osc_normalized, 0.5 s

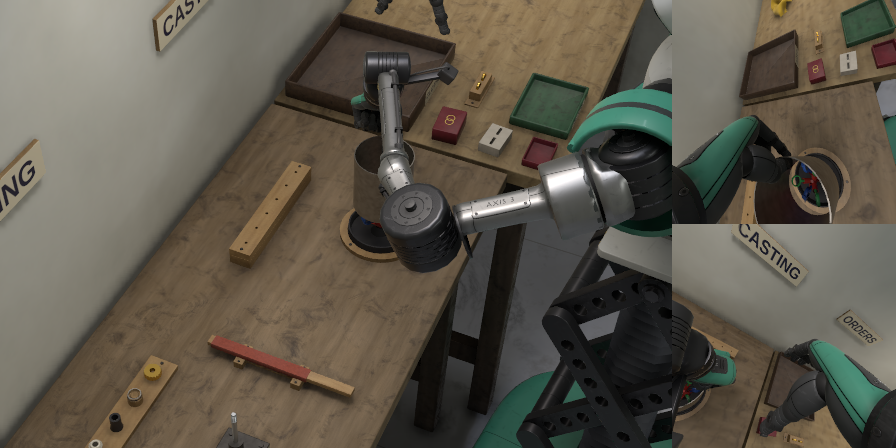R 494 -54 1167, 0 0 -100, 100 0 0, 96, tips 15 -12 123, 21 106 124, 4 106 125, -13 107 122, -28 104 102. L 478 45 963, -15 17 -97, -59 77 23, 0, tips 15 -42 123, 16 -53 125, 6 -45 62, -10 -43 56, -22 -41 51. Camera -174 1348 2227, 35 -61 -71, -86 -51 2

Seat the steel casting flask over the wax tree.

[0.000, 0.000, 0.000, 0.000, 0.000, 0.000, -1.00, 0.000, 0.000, 0.000, 0.000, 0.000, 0.000, 0.000, 0.000, 0.000, 0.000, 0.000, 0.000, 0.000, 0.000, 0.000, 0.004, -0.006, -0.264, -0.001, -0.011, 0.013, 1.00, 0.000, 0.000, 0.000, 0.000, 0.000, 0.000, 0.000, 0.000, 0.000, 0.000, 0.000, 0.000, 0.000, 0.000, 0.000]
